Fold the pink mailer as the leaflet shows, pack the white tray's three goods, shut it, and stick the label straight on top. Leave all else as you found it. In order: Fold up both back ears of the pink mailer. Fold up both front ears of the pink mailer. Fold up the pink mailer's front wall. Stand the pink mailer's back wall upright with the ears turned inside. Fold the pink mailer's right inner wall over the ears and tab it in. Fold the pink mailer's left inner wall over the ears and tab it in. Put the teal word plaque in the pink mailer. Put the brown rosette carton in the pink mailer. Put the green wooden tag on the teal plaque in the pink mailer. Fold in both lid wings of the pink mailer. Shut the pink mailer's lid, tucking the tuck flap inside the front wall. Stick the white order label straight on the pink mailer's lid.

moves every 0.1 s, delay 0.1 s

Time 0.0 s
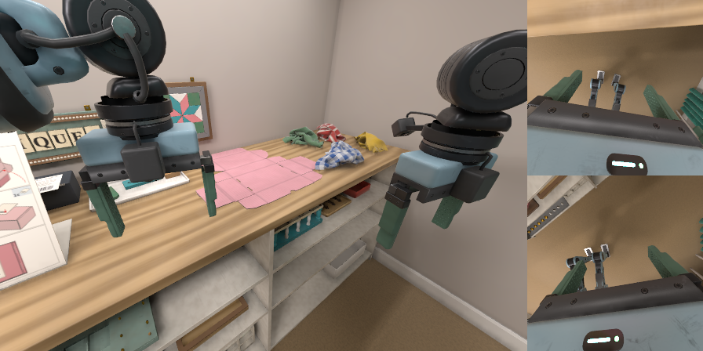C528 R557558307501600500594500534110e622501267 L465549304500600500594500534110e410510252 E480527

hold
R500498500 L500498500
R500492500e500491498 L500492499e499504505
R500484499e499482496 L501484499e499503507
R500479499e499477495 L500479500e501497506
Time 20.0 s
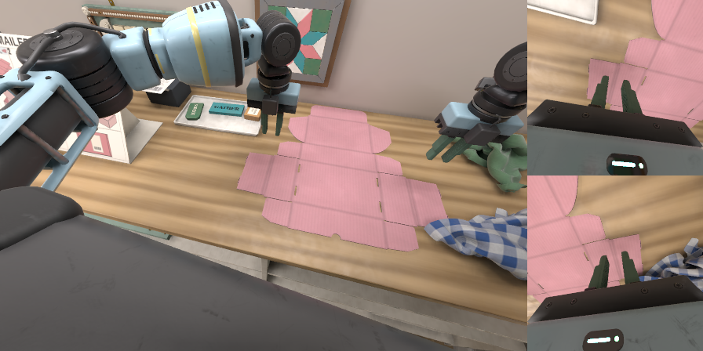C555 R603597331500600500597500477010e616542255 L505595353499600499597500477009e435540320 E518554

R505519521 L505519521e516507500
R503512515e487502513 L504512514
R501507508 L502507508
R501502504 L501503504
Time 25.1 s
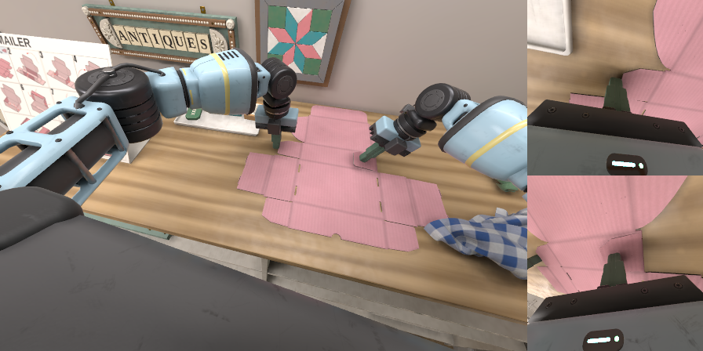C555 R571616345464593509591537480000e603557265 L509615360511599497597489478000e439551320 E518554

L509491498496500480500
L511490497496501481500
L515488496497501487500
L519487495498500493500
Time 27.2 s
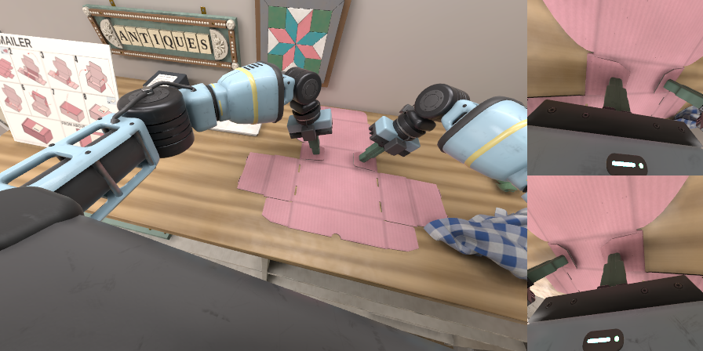C555 R571616346464593509591537480000e602558265 L539614353536593492591463479000e454557317 E518554

R478505503 L478507504
R473506503 L473507504
R471506502 L471507503e472500504
R472506500 L472507501
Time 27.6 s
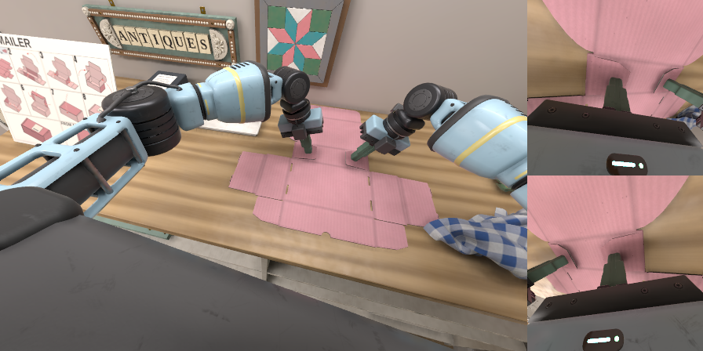C555 R562616347464593509591537480000e599558267 L531614354537593492590462479000e443557319 E518554

R476505500 L475507501
R481505499e494499504 L480507501
R489506499 L487507500
hold
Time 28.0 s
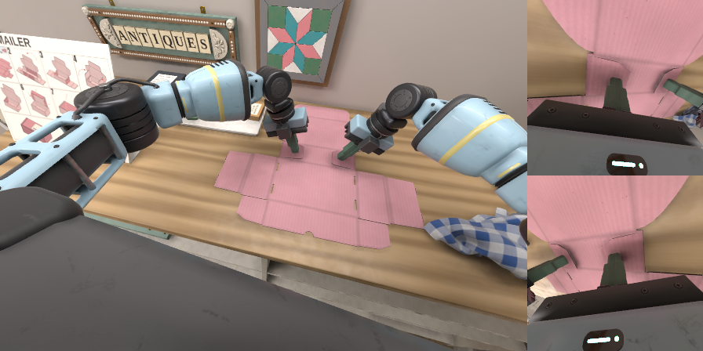C555 R554616347464593509591537480000e597558268 L522614354537593492590462479000e436557319 E518554

hold
R501497499498500499500 L495499501500500502500
R505489499498500498500 L493490502500500504500
R512478498499500496500 L490478504501500506500
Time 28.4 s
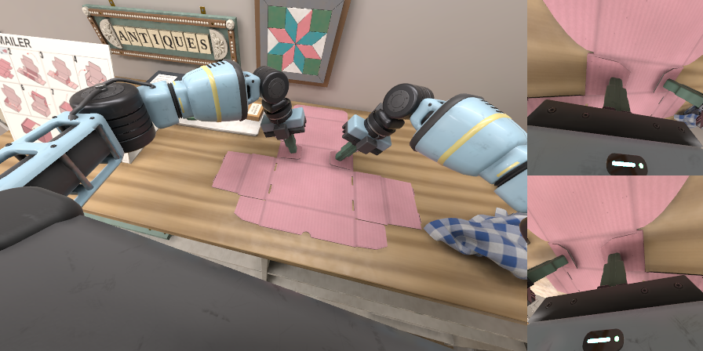C555 R554614346465593508591536480000e597556268 L521613353536593492591463479000e435555319 E518554

R519472497499500494500 L487470505502500507500
R528473494498500491500 L475473507502500510500
R536480491497500488500 L464481508502500512500e486479501
R540489485497500487500 L457490502502500512500e480483501
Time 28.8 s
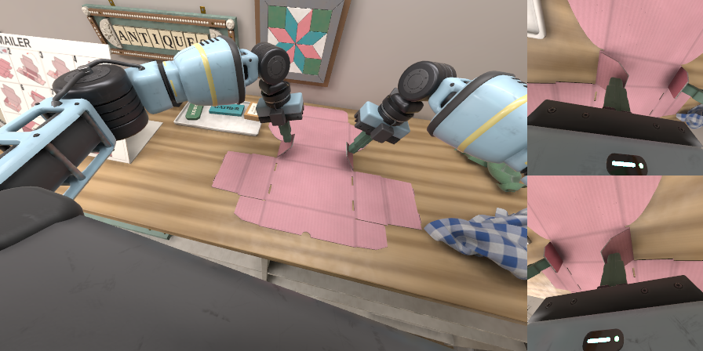C555 R564604344475597506594525479000e601548267 L512602356524597495595476478000e432547320 E518554

R538496477497500488500 L456496493503500511500e472489499
R524502464498500491500e529493476 L465501476502500508500e468494497
R508505452498500495500e533496470 L473505461501500506500e468498495
R499506447499500497500e532499468 L478506453501500504500e470499494
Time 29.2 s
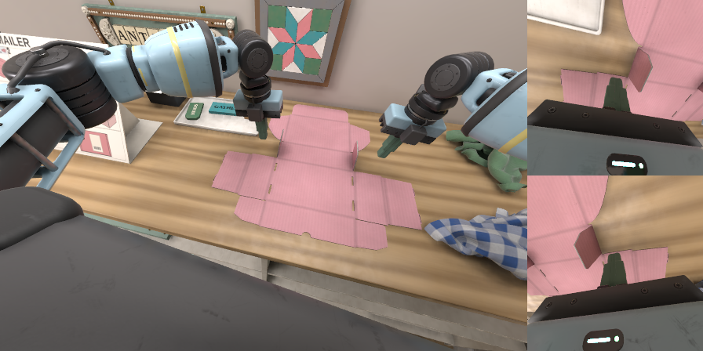C555 R577602332491600503597510478000e614545257 L496601349510600498597490478000e419543319 E518554

R497507446499500497500e528500469 L479507451500500504500e472500493
R497507447499500496500 L480506452500500503500e475500493
R498507448498500496500 L480506453500500503500e478500493
R498509448498500497500 L480509453500500504500
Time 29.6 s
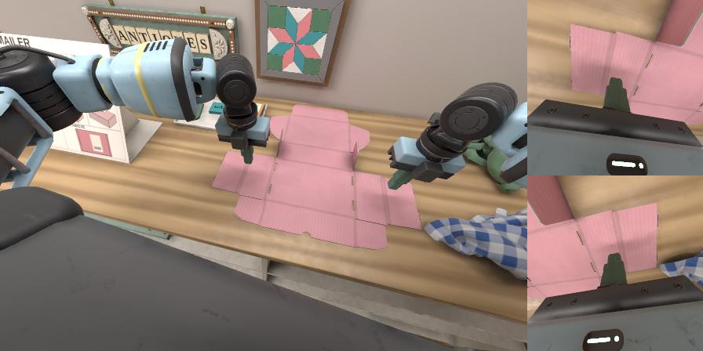C555 R576605308496600502598504478000e625545243 L487604329504600500597496477000e407543316 E518554

R498512451498500497500 L481512457500501504500
R498520464 L486519468
R498527479499500499500 L491526481500500501500
R499525491 L496524492
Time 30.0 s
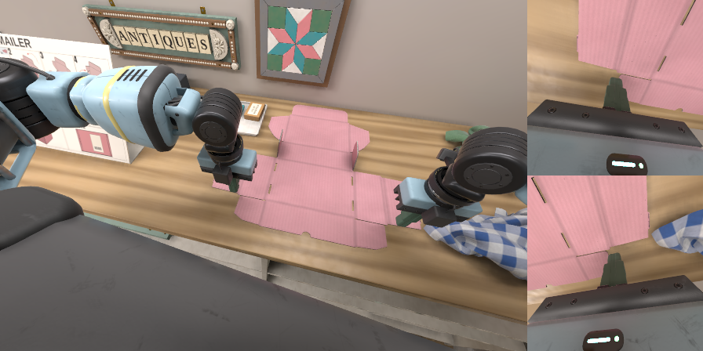C555 R575612291500600501598500478000e629549235 L479611313500600500597500477000e403548314 E518554

R500517497 L499517498
R500509500 L501510500
R500505500 L501505500
hold
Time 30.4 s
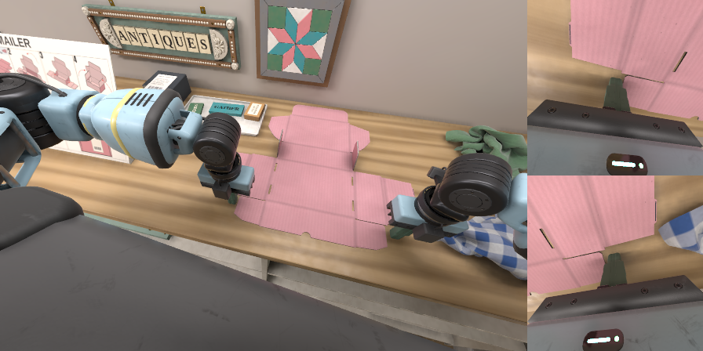C555 R575618289500600500598500478000e629551235 L479617311500600500597500477000e403550314 E518554

L500501500
hold
hold
R491502501 L501500498
R484501501500501500500 L502500497
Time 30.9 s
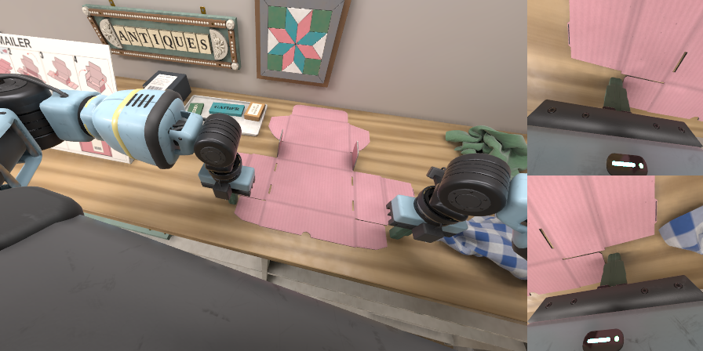C555 R575618289501600500598499478000e629551236 L479617311500600500597500477000e403550314 E518554

R486500501 L502500499500501500500
R493499501500500502500 L501500500
R495497501502500506500
R496495501503500511500
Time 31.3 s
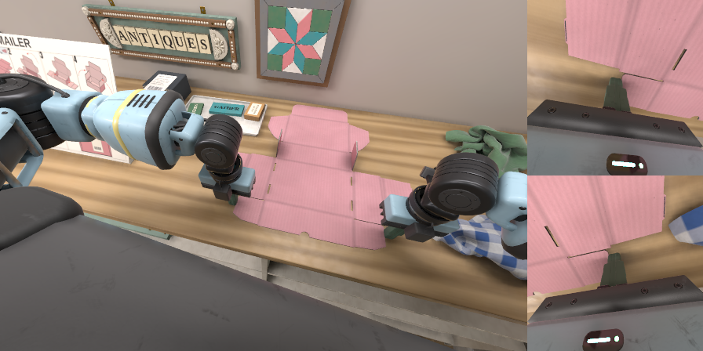C555 R572618289499600500597501477000e628551236 L479617310499600500597501476000e404550314 E518554

R496493501504499515500e510497480
R495492501504499518500 Le502497501
R494490502505500519500
R492490502505500518500
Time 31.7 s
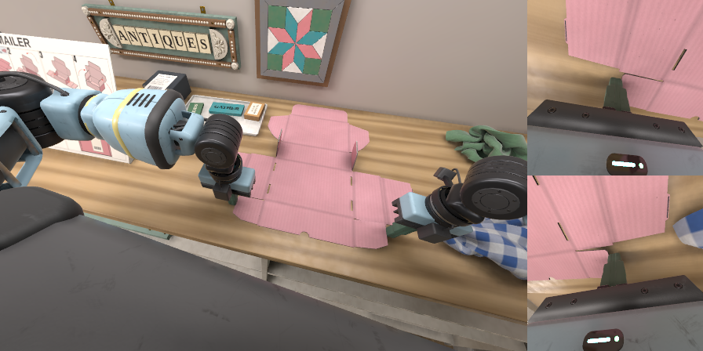C555 R571615289475597506594525478000e633551226 L479617311499600500597501476000e404549314 E518554

R488489503503500513500
R484487504502500507500
R477486505
R471487506500499502500
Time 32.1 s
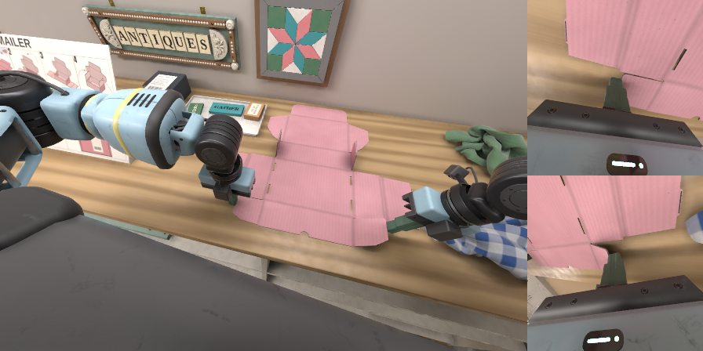C555 R565609290465593509591536479000e633551225 L479617310499600500597501476000e404549314 E518554

R472488507
R472491507
R471498507
R470505507
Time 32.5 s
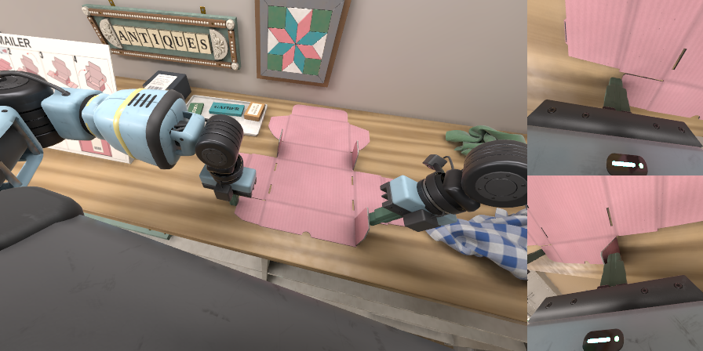C555 R553606293464593508591537479000e629551235 L480617310500600500597500476000e404549314 E518554

R473513507
R477518506e489507518
R484520504
R489519502
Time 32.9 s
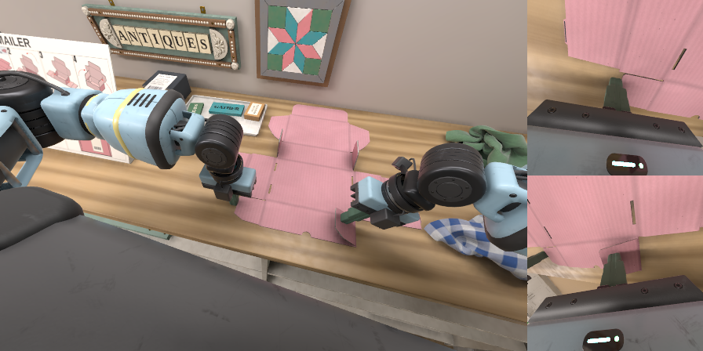C555 R543612295464593508590537479000e624554243 L480617310500600500597500476000e404549314 E518554

R495515501
R498510501
L503500499
L506500498
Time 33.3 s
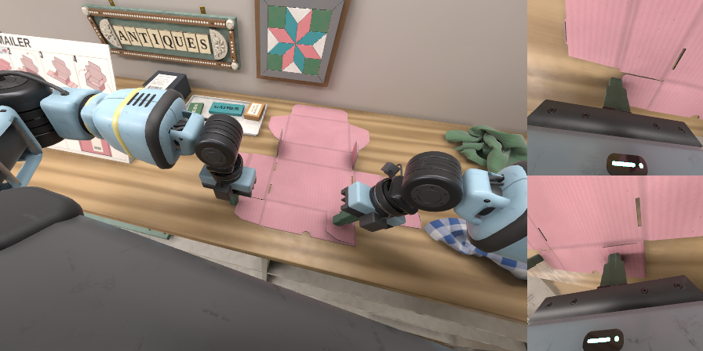C555 R542616296464593509590537479000e623556244 L480617311499600501597501476000e404549315 E518554

hold
L506498499499500498500
L506496499498500494500
L506495499497501489500
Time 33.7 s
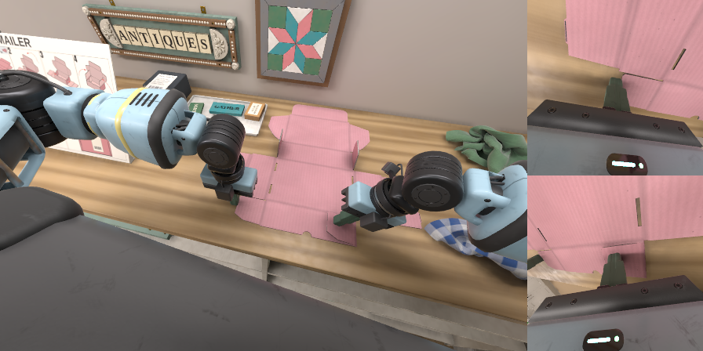C555 R542615296464593508591537479000e623556244 L480616310501600500597499477000e404549314 E518554

L506494499496501485500
L506493499495500482500
L507491499495500480500
L508490498496501481500
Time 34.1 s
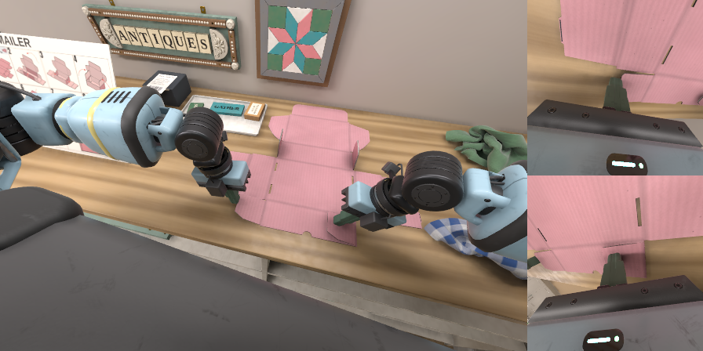C555 R542615296464593509591537479000e623556244 L481613310524597494594475478000e392551308 E518554

R498506500 L512489497497501487500
L518488496498501493500e504496503
L525487494
L531488493
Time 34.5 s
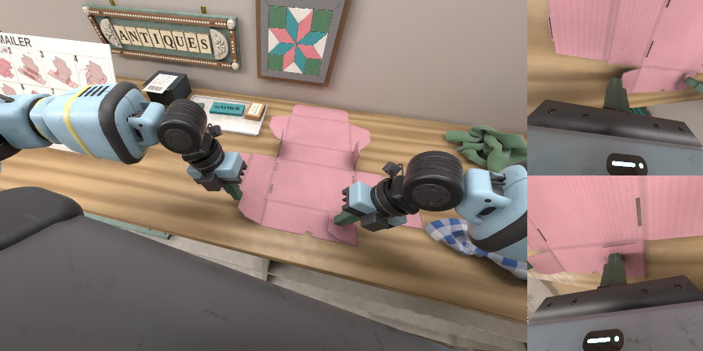C555 R542615296465593509591537479000e623556244 L486607309535593491590464478000e391550308 E518554

L531490493500500499500
L529492494
L529499493
L530505493
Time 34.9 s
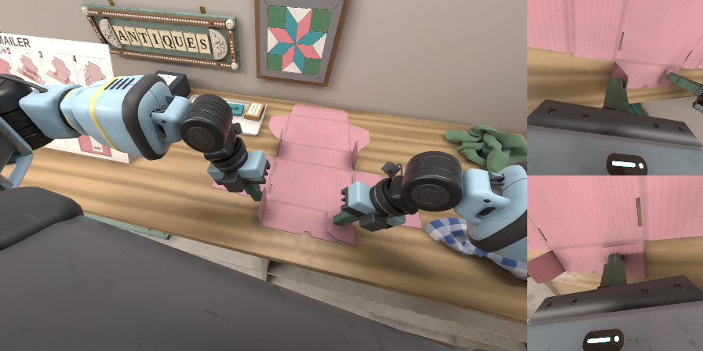C555 R542615296464593509591537479000e623556244 L499604306536593491590463478000e403550314 E518554

L527512494
L522518495e523508506
L516520496e517508504
L510519498
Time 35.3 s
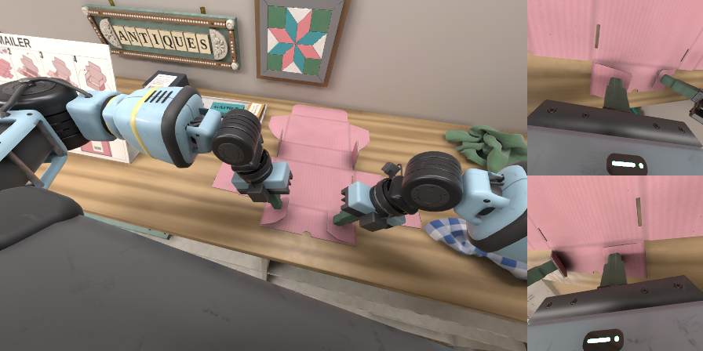C555 R542616296464593509590537479000e623556244 L509611303536593491590463478000e413554317 E518554

L505515499
L502510500
L501507500
hold
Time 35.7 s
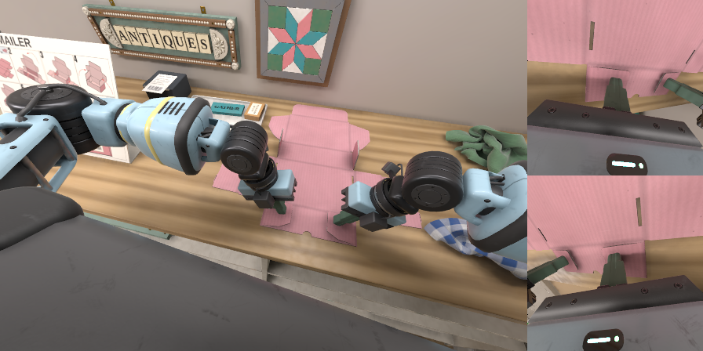C555 R542615296464593509591537479000e623556244 L510614303536593491590463478000e414556317 E518554

hold
R501501500499500500500 L499497502500500501500
R503495500499500499500 L496488503500499503500
R507486500499500498500 L490477505501499505500
R511479499500499497500 L484470506502500507500
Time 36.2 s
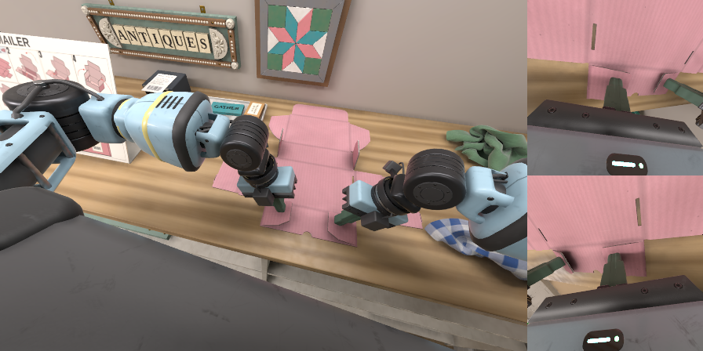C555 R543613296466594508591535479000e623555244 L508609304532594492592467478000e414552317 E518554

R516477497499499495500 L479471506503504509500
R519478496498500493500 L478477505503509509500e496477500
R518477498498500491500 L484485504504518507500e499482500
R514477502498500490540 L492491502504528505500
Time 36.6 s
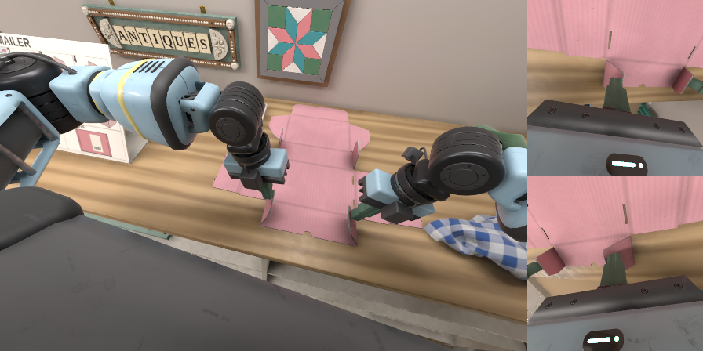C555 R551603295475597506594526479000e625548243 L500599306520598494591479463000e412544318 E518554

R502484513498500491540 L496493500504532503500
R490492525498500493540 L497492500504532503500
R484502532498500494540 L497491501504532503500
R484509534498500493540 L498491501504533503500
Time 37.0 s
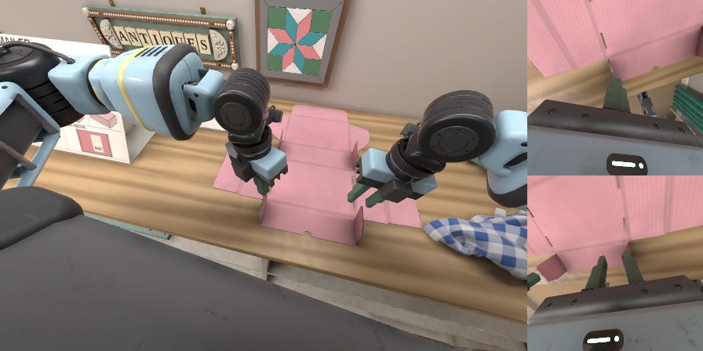C555 R549599304486599503597514478045e616544254 L498596306512599492564487424000e415541318 E518554

R484513534498500493540e467498532 L499493500504533503500e509491503
R484513534499500494537 L499495499505533503540
R486514533499500494500 L500498498505533503540
R487516530499500494500 L501500497504532502540
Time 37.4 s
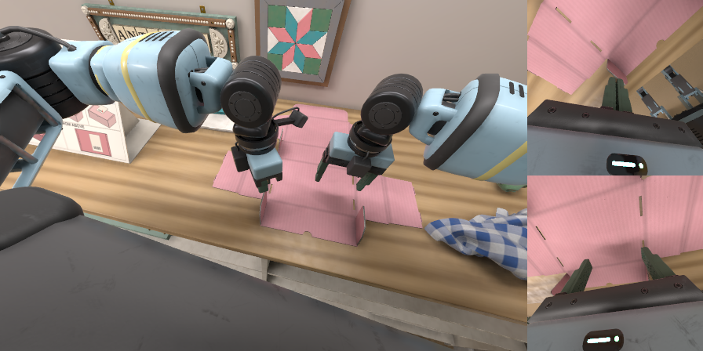C555 R542604319496600500598503478096e601544267 L498593306504600495520495402016e419538319 E518554

R491521521500500496500 L502503497503529502540
R495524511 L501505497503525502540
R499523503 L502507497503519502540
R500519501 L502509498502512501540
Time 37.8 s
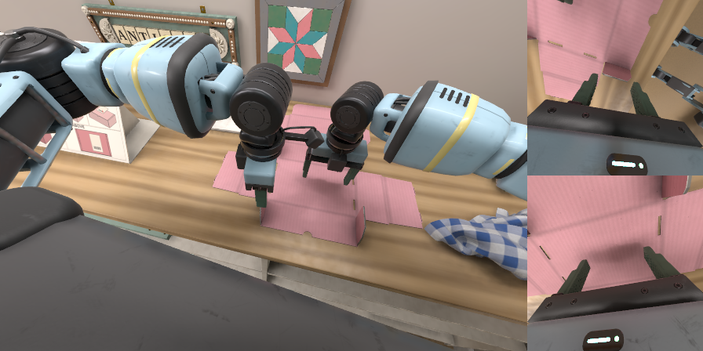C555 R539613325500600500598500478096e594548271 L498595305500600499482499402073e423539320 E518554

R500514500 L501513500501505501534e502503501
R500510500 L500518501e503505500
R501508500 L500520502500500500500
R501510500 L501520503
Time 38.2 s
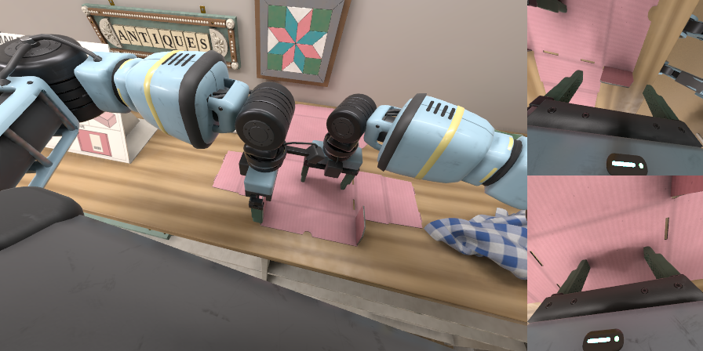C555 R539618325501600500598500478096e594551272 L499602305499600500477500403107e424542320 E518554

R501513500 L501519504
R501515500 L501515505
R501516500 L501510504
R501517500 L501505503
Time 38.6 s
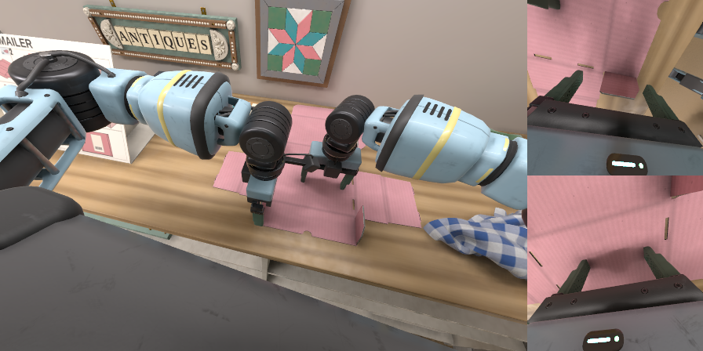C555 R539618326501600501598499478096e593551272 L499609307499600500478500403107e424546320 E518554

hold
L501501502
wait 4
L501501503
L501501504
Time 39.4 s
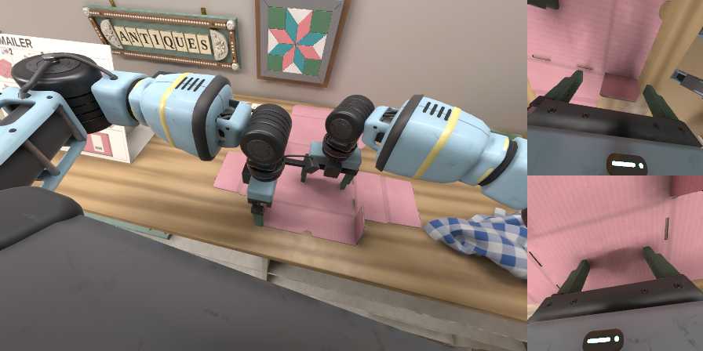C555 R539618326501600500598499478096e593551272 L499609307500600500478500403107e424546320 E518554

hold
hold
hold
R500517499500499501500 L502500507
R500517497500497501500 L503500511
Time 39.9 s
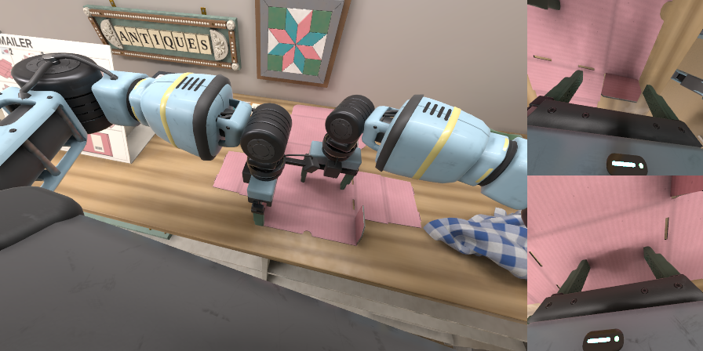C555 R539618326501600501598499478096e593551272 L499609307500600500478500403107e424546320 E518554

R500517496 L503501510
R500517495499496501500 L502500508
R500517494 L503493510
L503486515503499499500
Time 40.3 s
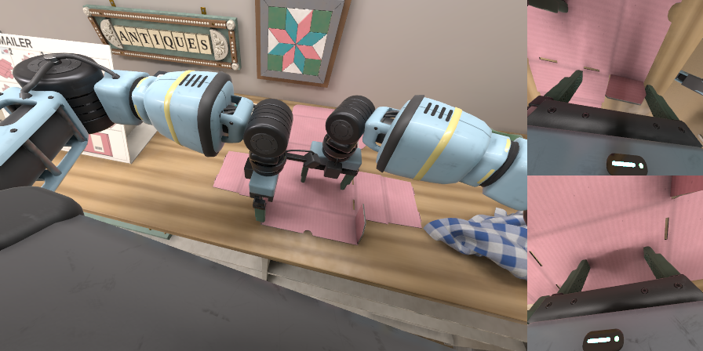C555 R539618325501600501598499479096e594551272 L500609310499600499477499403109e425545320 E518554

L504483519505499499500
L505482523506500499500
L506484526508500498500
L506488527509499498500e500488500
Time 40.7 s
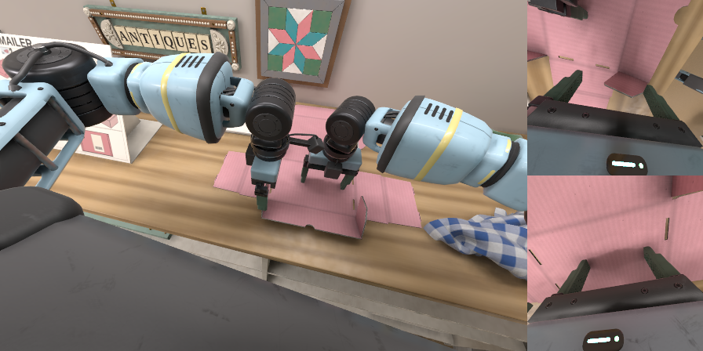C555 R539618325501600502598499480096e594551272 L502600316501600504477504403109e425541321 E518554

L505492528509499498500e501490500
L505496528510500498500e501494500
L505499527510500498500e501497500
L505502525509500498500
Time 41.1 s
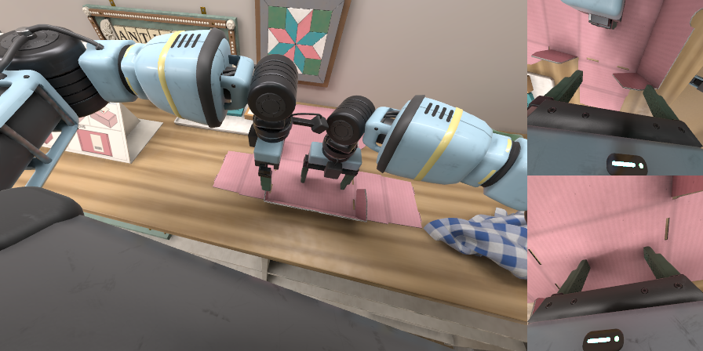C555 R539617325501600502598499480096e594551272 L504596326503599515478515404108e426537320 E518554

R501517495 L505504523508500499500
L504506520507500499500
L503506515505500499500
L502506510504500499500
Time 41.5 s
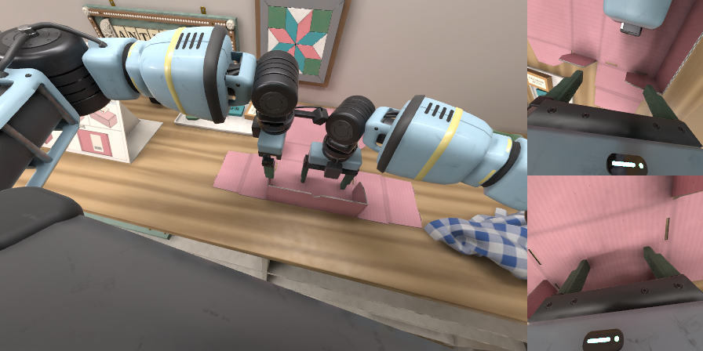C555 R539618325501600502598499480096e594551272 L506596334505597523479524405108e426538320 E518554

L501506509
L501507508
R501517495498498501500
hold
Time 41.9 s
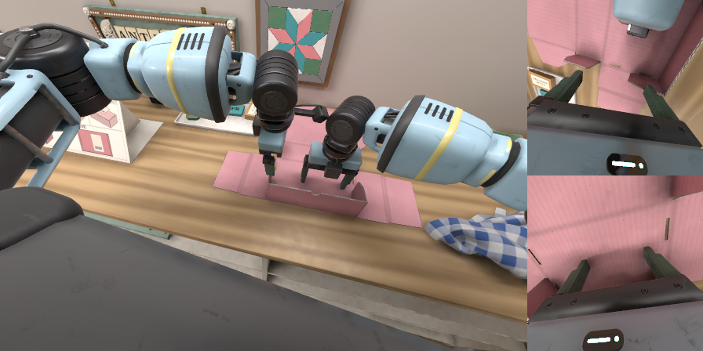C555 R539618325501600502598499480096e594551272 L506596335506597523478524405108e427538321 E518554

L501506506
L501506506504500500500
L501504506
L501497507
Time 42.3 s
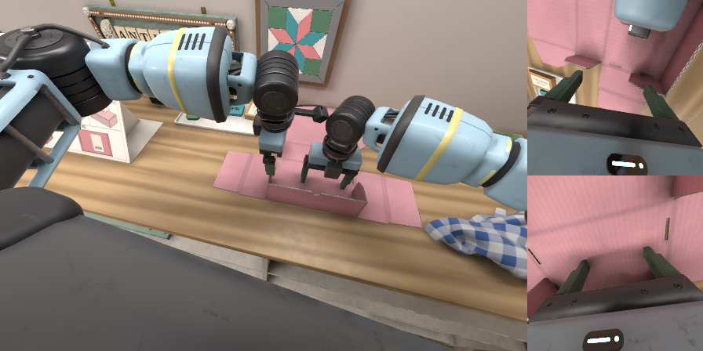C555 R539618325501600502598499481096e594551272 L506596335505597524478524406108e427538321 E518554

L502491510502500500500
L505491519496500501500
L508497529489500502500
L509507533486500503500
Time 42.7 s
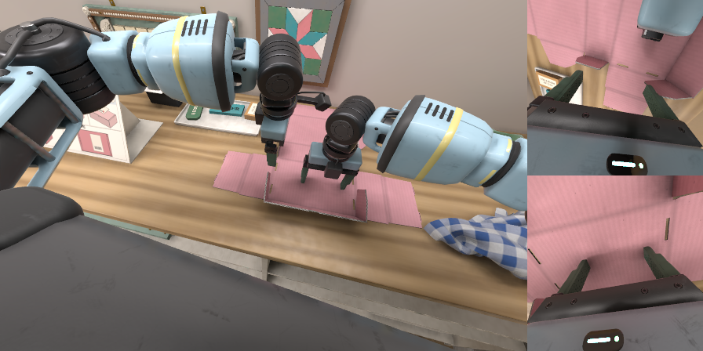C555 R539617325501600502598499481096e594551272 L508593343504598517478517404107e430537321 E518554

L509514532486500504500
L508520528488500503500
L506527521493500501500e523513499
Re502505499 L503531513e512513499
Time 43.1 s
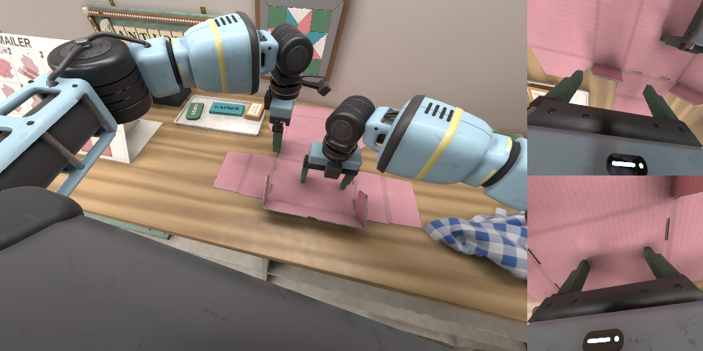C555 R539617325501600501598499481096e594551271 L511600354500600500477500403107e443542320 E518554

L501526506e506511500
L500517502
L501509501
L501506501
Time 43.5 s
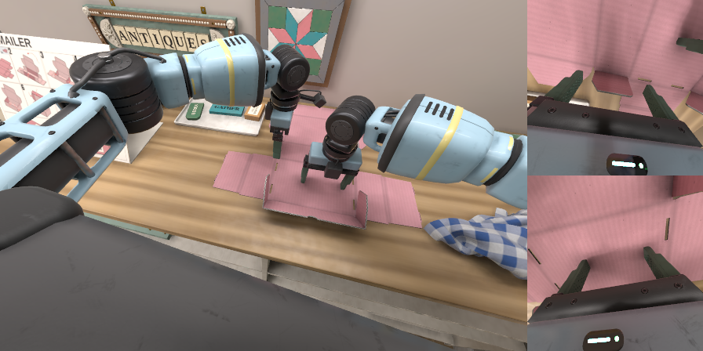C555 R539618325501600501598499481096e594550272 L511608356500600500477500403107e444546320 E518554

hold
hold
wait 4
L500501500
hold
